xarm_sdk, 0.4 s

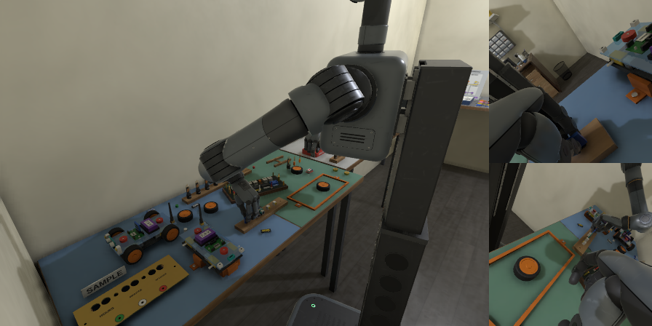R 267 -369 121, 0 1 -100, 12 99 1, 31, tips 17 14 109, 27 79 110, 6 44 75, -13 40 67. L 369 109 39, -10 3 -99, 95 -31 -10, 0, tips 17 -39 122, 24 -54 124, 6 -53 123, -13 -40 60. Base. Camera -37 802 632, 46 -78 -42, -87 -49 -4
right.set_servo_cartesian([267.0, -368.9, 121.4, 179.7, -0.3, 173.3])
right.set_gripper_position(278)
right.move_thumb(17.1, 13.7, 109.2)
right.move_index(26.9, 79.1, 110.1)
right.move_middle(5.6, 44.0, 74.8)
right.move_ring(-13.1, 40.2, 66.7)
left.set_servo_cartesian([369.0, 109.1, 38.8, -174.0, -0.1, 72.1])
left.set_gripper_position(0)
left.move_thumb(16.8, -39.0, 121.8)
left.move_index(24.1, -53.6, 124.4)
left.move_middle(5.6, -52.9, 123.3)
left.move_ring(-13.3, -40.4, 60.0)
base.move(0.0, 0.0, 0.0)

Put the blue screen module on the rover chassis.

right.set_servo_cartesian([266.9, -369.1, 121.4, 179.7, -0.3, 173.3])
right.move_thumb(17.0, 13.2, 109.2)
right.move_index(27.0, 79.3, 110.9)
right.move_middle(5.6, 44.0, 74.9)
right.move_ring(-13.2, 40.2, 66.7)
left.set_servo_cartesian([371.1, 139.1, 82.5, -174.0, -0.1, 72.1])
left.move_thumb(25.1, -82.2, 92.6)
left.move_index(22.1, -25.4, 108.2)
left.move_middle(5.6, -31.0, 108.6)
left.move_ring(-13.3, -41.4, 57.0)
